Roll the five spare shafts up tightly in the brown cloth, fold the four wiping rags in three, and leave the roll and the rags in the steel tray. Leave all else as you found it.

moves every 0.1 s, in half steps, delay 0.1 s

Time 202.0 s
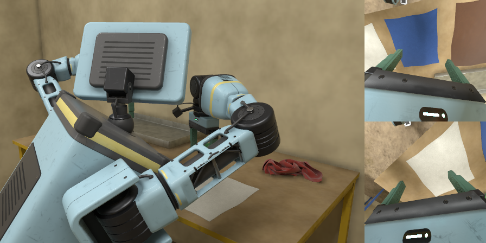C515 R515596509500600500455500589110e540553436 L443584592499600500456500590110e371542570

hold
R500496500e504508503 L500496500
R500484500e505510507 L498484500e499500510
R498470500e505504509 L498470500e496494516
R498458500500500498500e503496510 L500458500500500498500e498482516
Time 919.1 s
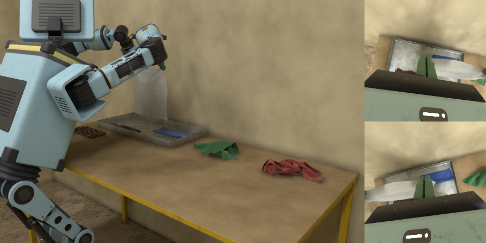C515 R474550712538582543575500433003e470521614 L440550742539582542574499433002e346527726

B500504500
hold
hold
B500501500
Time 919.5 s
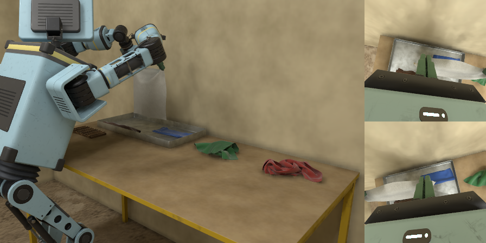C515 R473550713538582543575500433003e469521615 L439550743539582542574499433002e345527728

B500503500
B501504500
B501504500
B500505500
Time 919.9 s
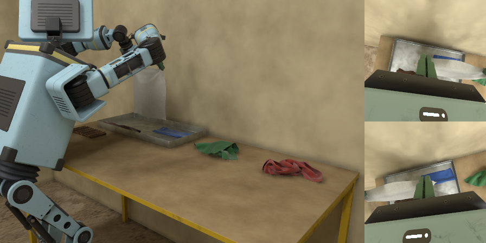C515 R473550714538582543575500433003e468521616 L439550744539582542574499433002e344527728

B500506499
B500507499
B500507500
B500508500
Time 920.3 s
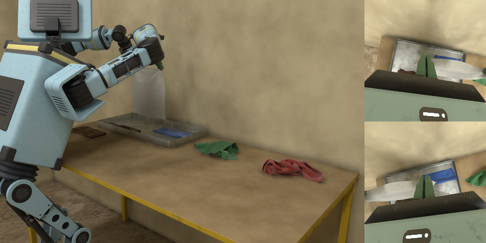C515 R471550715538582543575500433003e467521617 L437550745539582542574499433002e343526730

B500508500
B500509500
B500510500
B500510500
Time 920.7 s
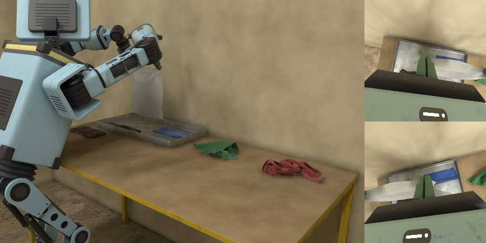C515 R468550718538582543575500433003e464521619 L434550748539582542574499433002e340527732

B500510500
B501511500
B501511500
B500511500
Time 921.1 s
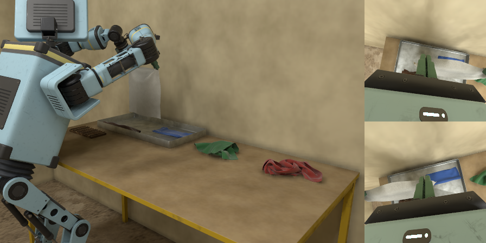C515 R465550721538582543575500433003e461521623 L431550751539582542574499433002e337527735

B500511499
B500511499
B500510500
B500510500
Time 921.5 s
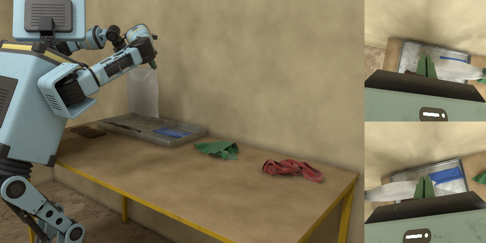C515 R462550724538582543574500433003e457521626 L428550754539582542574499433002e333526739

B500510500
B500510500
B500509500
B500508500
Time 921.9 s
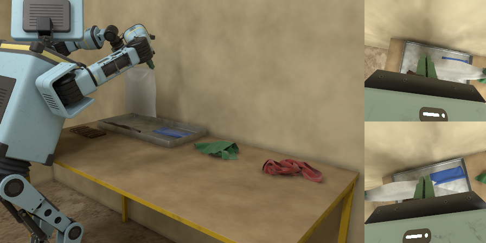C515 R458550727538582543574500433003e454521628 L425550757539582542574499433002e330527741

B501508500
B501507500
B500507500
B500506500
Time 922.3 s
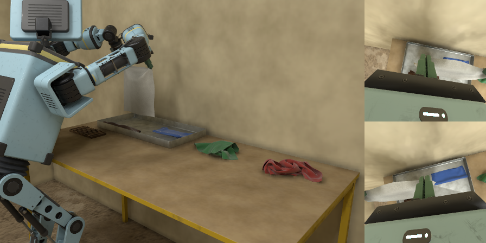C515 R456550729538582543574500433003e452521631 L422550759539582542574499433002e328526744

B500505500
B500504500
B500503500
hold
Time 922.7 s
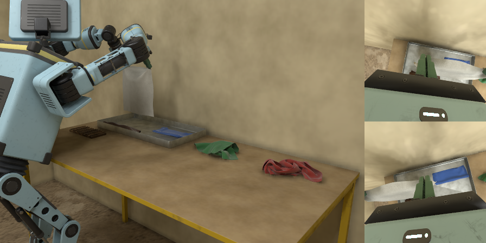C515 R455550731538582543574500433003e450521633 L421550761539582542574499433002e326527746

B500501500
hold
hold
R500500500500500500500 L500500500500500500500
hold
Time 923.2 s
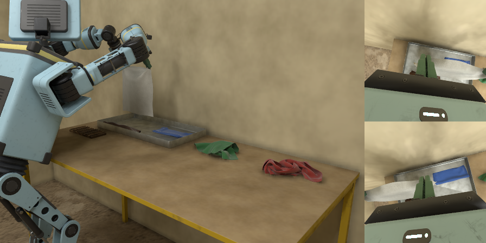C515 R454550731538582543574500433003e449521633 L420550761539582542574499433002e326527746

hold
hold
hold
hold
hold
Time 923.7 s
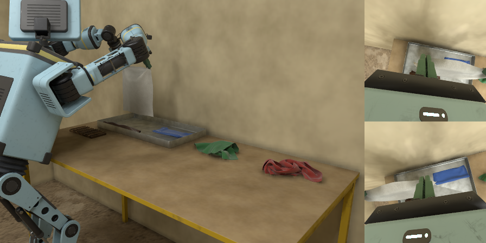C515 R454550731538582543575500433003e449522633 L421550761539582542574499433002e326527746

hold
hold
hold
R500500500 L500500500
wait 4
R500504502 L497504504
R497510506 L497510506
R494520511 L494520513
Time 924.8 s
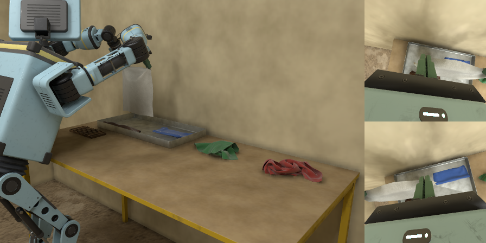C515 R454551731538582543575500433003e449522633 L420551761539582542574499433002e325527746

R493528517 L489528519500498500500
R491536523500498500500 L487536522
R490540525 L486540524
R490542525 L486542524502498500500
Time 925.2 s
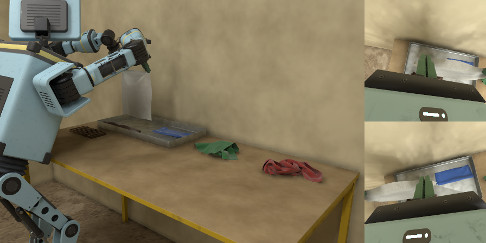C515 R452557735537582543575501434003e449524636 L418557765539582542574499433002e323530748

R490540525 L488540525
R493538523500498498500 L488538525
R497534524 L493536523500498500500
R503528521 L499528522
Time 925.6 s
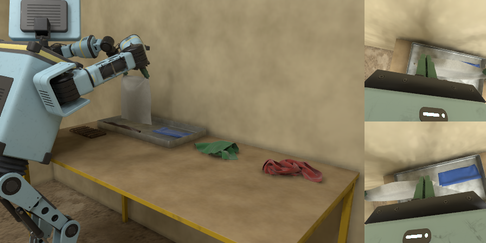C515 R450566740537582544576500435003e448529641 L416566770538582543575499434002e320535751

R507522519 L503524521
R512516516 L509516520
R516514514e492504515 L512514518
R518510515 L514512516
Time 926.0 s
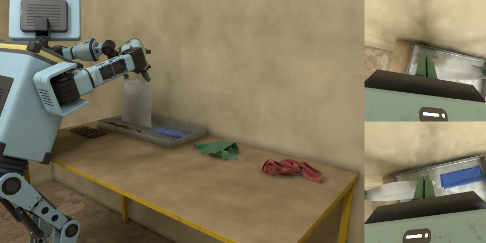C515 R452571745537582544576500435003e446532644 L417570774538582543576499434002e320538752

R516510514 L514510516
R516512514498500500500 L514510518
R518512517 L514512518
R518512517 L514514516
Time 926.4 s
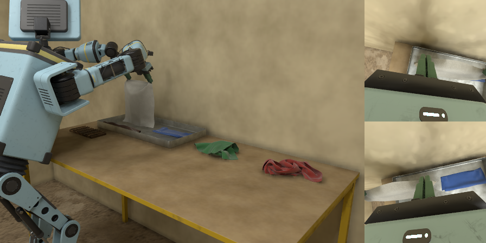C515 R455573748537582543576500435003e444534647 L420573778538582543575499434002e323540751

R516514514 L512514516
R514514512 L512514516
R514514512 L512514516
R515512510 L510514514e515498494
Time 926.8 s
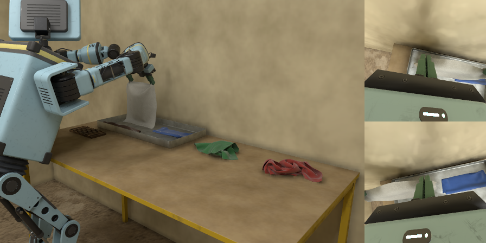C515 R458576752537582543576500435003e442537650 L423576781538582543575499434002e326542750

R513512510 L508512511e509498495
R509508505 L505506509
R506508503 L503506505
L501498504
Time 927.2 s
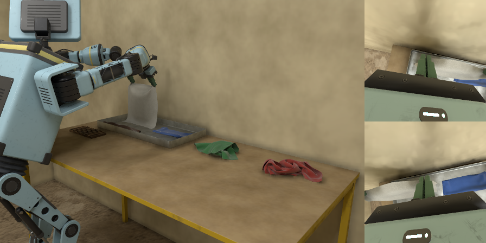C515 R459579754537582543576500435003e441539652 L425579783538582543575499434002e328543749

R504500499
hold
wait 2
R504502501500500498500 L499504504
R508508503503500496500 L503508507504500501500
